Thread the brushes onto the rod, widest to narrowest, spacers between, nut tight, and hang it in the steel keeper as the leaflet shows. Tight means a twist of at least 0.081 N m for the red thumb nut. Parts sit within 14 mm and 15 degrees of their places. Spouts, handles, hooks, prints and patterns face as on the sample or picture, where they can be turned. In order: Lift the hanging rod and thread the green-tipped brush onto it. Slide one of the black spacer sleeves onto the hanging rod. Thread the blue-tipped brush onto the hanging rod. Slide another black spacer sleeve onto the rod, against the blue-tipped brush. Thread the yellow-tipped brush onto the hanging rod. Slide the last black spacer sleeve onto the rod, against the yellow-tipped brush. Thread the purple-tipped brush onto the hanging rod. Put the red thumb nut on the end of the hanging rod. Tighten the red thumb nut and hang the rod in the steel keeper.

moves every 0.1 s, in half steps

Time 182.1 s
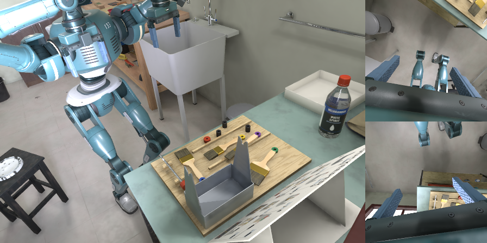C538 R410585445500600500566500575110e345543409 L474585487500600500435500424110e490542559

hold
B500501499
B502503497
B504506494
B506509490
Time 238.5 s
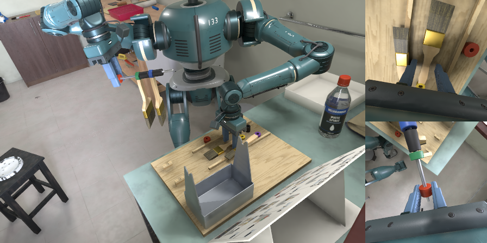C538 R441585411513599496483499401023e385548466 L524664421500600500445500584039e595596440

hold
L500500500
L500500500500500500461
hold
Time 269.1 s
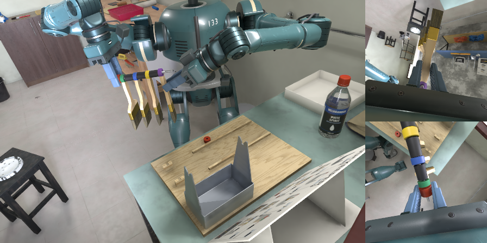C538 R441585411513599496483499401023e385549466 L477588404416552514484500401019e585573436

hold
hold
hold
L500500500500500500514
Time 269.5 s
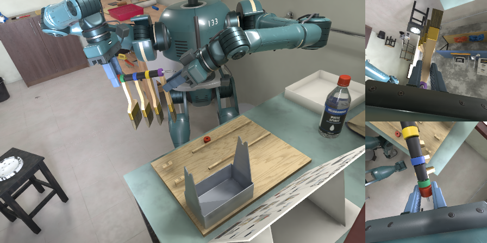C538 R441585411513599496483499401023e385549466 L477588404416552514484500401019e585573436

hold
hold
hold
hold
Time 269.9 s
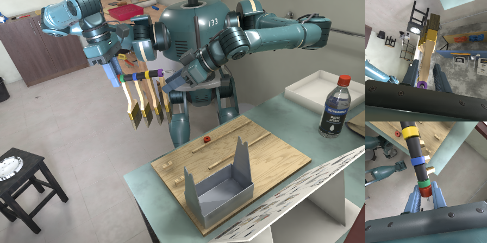C538 R441585411513599496483499401023e385549466 L477588404416552514484500401033e585573436

L508500498
L521498497500500500503
L543498496499502497500
L564504496496504495505
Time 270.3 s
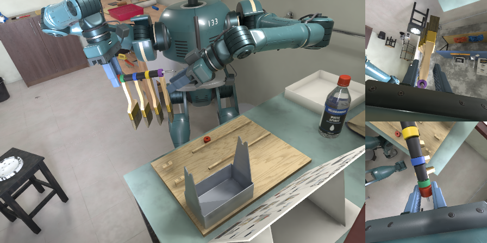C538 R441585411513599496483499401023e385549466 L481588404416553514484500401033e589573437

L560522503493510488500
L536546518489516481506e512492508
L516560527485522476500
L511564528483522475500
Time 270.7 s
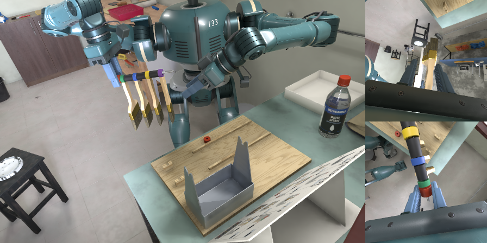C538 R441585411513599496483499401023e385549466 L491597407425564518472495404039e592573439

L509566530483522475500
L509566530484522473503
L509564530484522473500
L511564528483522475500
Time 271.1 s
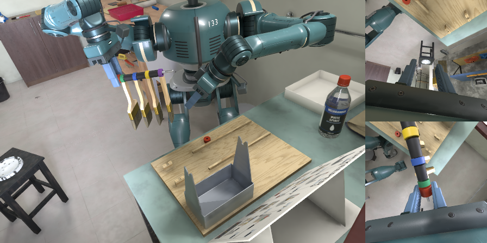C538 R441585411513599496483499401023e386549466 L493611413443580520455490411042e590572438

L512562526483522475500
L513562525483522475504
L514562526483522475500e480484494
L517562525484522473500
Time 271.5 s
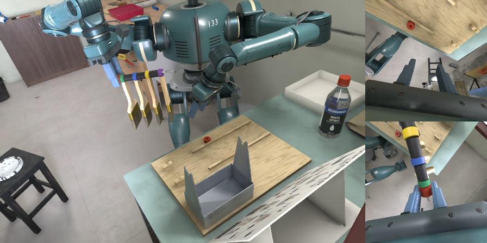C538 R441585411513599496483499401023e385549466 L495625419462591517439489422046e586570436

L517562525484522473500
L515562524483522475503
L517560522483522475500
L519562522483522475500
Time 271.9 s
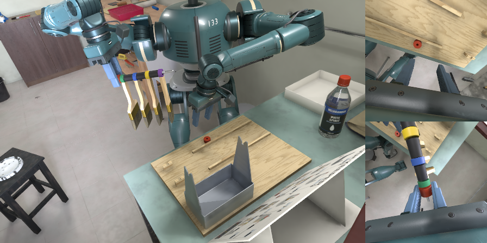C538 R441585411513599496483499401023e385549466 L499639424484598509425494435049e580569435

L518568521485520476500
L516574520487518480500
L510566514490514486500
L506546506495506492500
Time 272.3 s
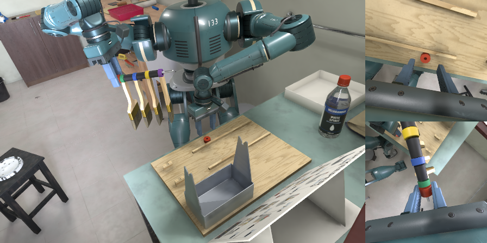C538 R441585411513599496483499401023e385549466 L502654428499600500416500446049e572571432

L503526502
L500508500500500500500
hold
hold
L500500500
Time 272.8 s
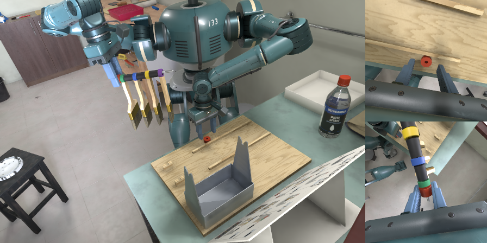C538 R441585411513599496483499401023e385549466 L503657429501600500415501447049e571573432

L500508500
L499516502
L497524501499500502500e489506498
L497528501e492510497
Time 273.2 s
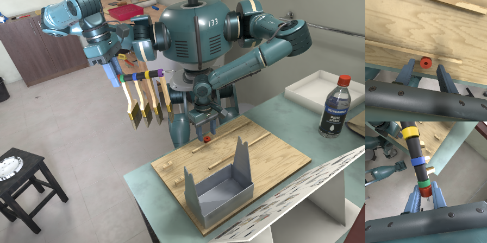C538 R441585411513599496483499401023e385549466 L502660429500600499415500447049e570574432

L499524502
L501520503
L500510500
hold
